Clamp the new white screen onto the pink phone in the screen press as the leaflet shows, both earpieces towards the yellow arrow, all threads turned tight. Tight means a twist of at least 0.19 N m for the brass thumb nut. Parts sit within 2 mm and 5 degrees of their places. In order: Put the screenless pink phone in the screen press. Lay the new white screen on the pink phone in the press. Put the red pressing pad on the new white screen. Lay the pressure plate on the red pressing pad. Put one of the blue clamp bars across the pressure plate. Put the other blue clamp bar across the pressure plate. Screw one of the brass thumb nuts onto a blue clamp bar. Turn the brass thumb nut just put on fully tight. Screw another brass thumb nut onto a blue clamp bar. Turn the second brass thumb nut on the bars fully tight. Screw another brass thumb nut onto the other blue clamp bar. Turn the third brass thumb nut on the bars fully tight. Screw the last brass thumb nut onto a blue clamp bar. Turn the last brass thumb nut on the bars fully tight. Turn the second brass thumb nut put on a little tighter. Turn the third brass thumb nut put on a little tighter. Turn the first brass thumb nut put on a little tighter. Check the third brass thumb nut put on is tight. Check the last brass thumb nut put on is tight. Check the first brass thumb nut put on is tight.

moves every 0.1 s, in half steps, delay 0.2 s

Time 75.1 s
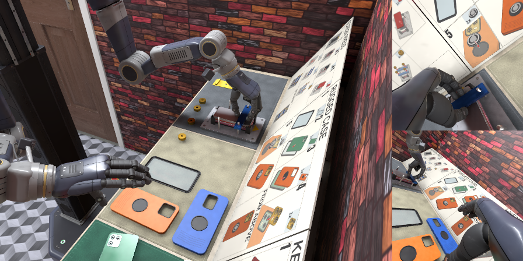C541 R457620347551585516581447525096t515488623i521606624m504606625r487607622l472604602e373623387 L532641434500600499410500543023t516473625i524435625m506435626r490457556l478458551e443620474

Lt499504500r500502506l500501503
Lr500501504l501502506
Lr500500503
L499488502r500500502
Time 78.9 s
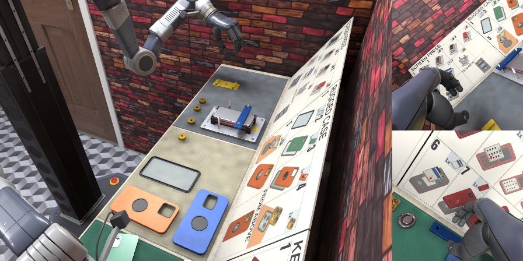C541 R477645287501600499591499458034t515522624i524571625m506572625r490540566l478539559e387606340 L526617499532591472432542559037t515479625i524427625m506427626r490460566l479461560e444620487

hold
hold
hold
hold
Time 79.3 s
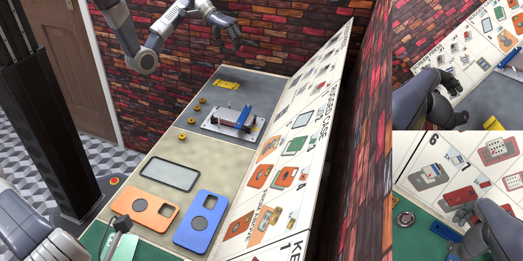C541 R476646287501600500591499458037t515521624i524572625m506573625r490540567l478539560e388605339 L525617500532591472432542560037t515479625i524427625m506427626r490460566l479461560e445620488

R499500502 L498500499
hold
R499500502
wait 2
R499510502
R497522500
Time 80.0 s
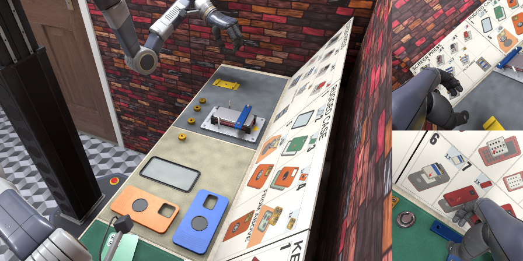C541 R477647287501600500591499458037t515521624i524572625m506573625r490540567l478539560e388605339 L525617500532591472432542560037t515479625i524427625m506427626r490460566l479461560e445620488

R497526500
R499522502
R499516502
Rm501505501
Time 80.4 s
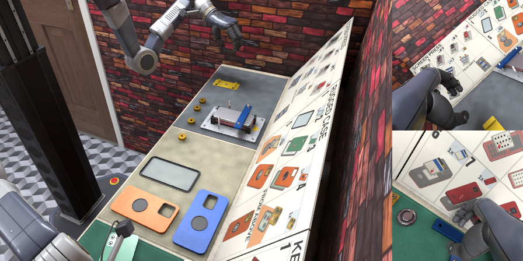C541 R476650287501600500590499457036t515521624i524572625m506570625r490540567l478539560e388606340 L525617500532591472432542560037t515479625i524427625m506427626r490460566l479461560e445620488

Rm501506502
Rm501507502
Rt500504500i500496500m500500502
Rt500505500m500498501
Ri500496500m500497501
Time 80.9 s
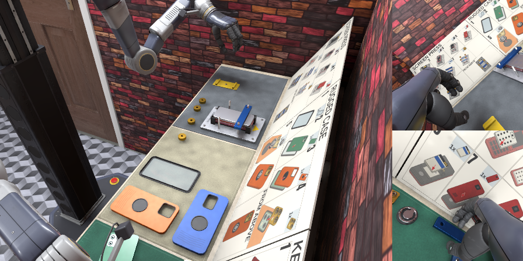C541 R476651287501600499590498457035t515521624i524572625m506568624r490540567l478539560e388606341 L525617500532591472432542560037t515479625i524427625m506427626r490460566l479461560e445620488

Rt500504500i500496500m500496500
Rt500504500i500496500m500496500
Rt500505500i500496500m500495500
R499500502t500506500i500495500m500495500
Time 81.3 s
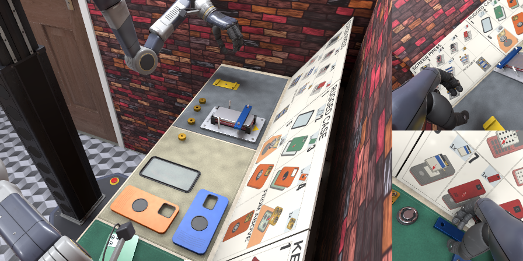C541 R476652287501600500590499457027t515524624i524568625m506564625r490540567l478539560e388606341 L525618500532591472431542560037t515479625i524427625m506427626r490460566l479461560e445620488

Rt500506500i500496500m500495500
Rt500502500i500495500m500501500
Ri500495500
Ri500495500m500501499
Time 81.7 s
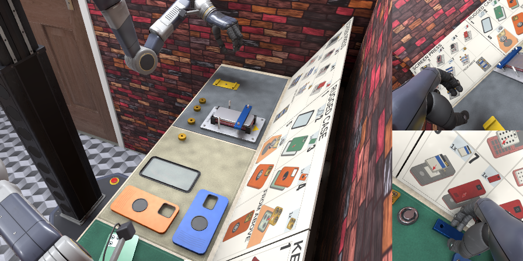C541 R476652287501600500591499458020t515526625i524562625m506560626r490540567l478539560e388606340 L525617500532591472431542559037t515479625i524427625m506427626r490460566l479461560e445620488

Rt501507498i500499499m500497499r500500499
Rt501511498i499498499m500495499r500500498l501500498
Rt501516496i499496498m500494498r500500497
Rt501516496i499495498m500494498r500500497l501500497
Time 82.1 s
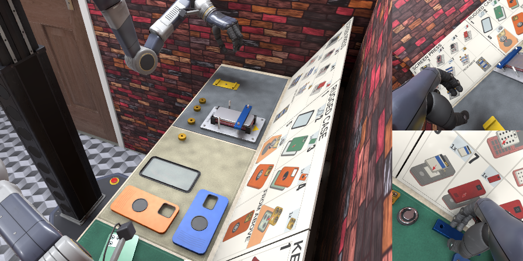C541 R476652287500600500591500458019t515526625i524560625m506560625r490540566l478539560e388606340 L525617500532591472432542560037t515479625i524427625m506427626r490460566l479461560e445620488

R499490502i499494498r500500497l501500497
R499476502r500500497
R498462499500500500500t501514497m499493497r500500497l500500498
R498458499r500500497l500500498
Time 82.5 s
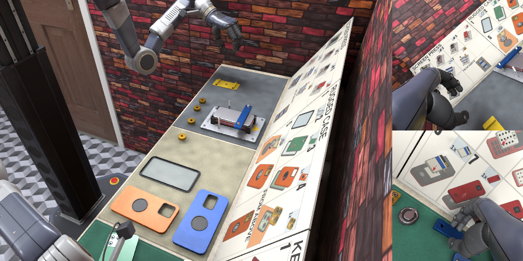C541 R476650287500600500591500458018t515528625i524560625m507561626r490540562l479539556e388606340 L525618500532591472431542560037t515479625i524427625m506427626r490460566l479461560e445620488

R499472502
R499488502r500501497l500501498
hold
hold
